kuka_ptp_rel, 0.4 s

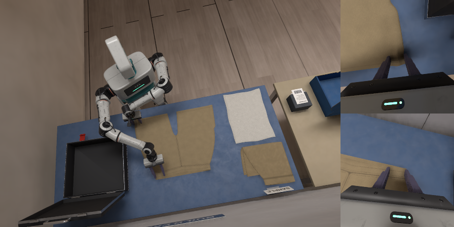R joints 108 20 -123 64 -96 58 -110, 723 -220 19, 55 -19 -82, -33 -94 0, 53. L joints 113 -15 -98 89 113 -78 76, 290 -152 14, 1 1 -100, -41 -91 -1, 48. Torso joints 193. Base. Camera 987 -89 1556, -36 11 -92, 55 83 -12

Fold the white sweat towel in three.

R: PTP_REL {A1 -0.38, A2 -1.22, A3 0.19, A4 -1.31, A5 0.22, A6 0.52, A7 -0.34}
R: GRIP(34.4)
L: PTP_REL {A1 -0.22, A2 1.29, A3 -0.02, A4 1.12, A5 -0.21, A6 0.34, A7 -0.12}
L: GRIP(36.0)
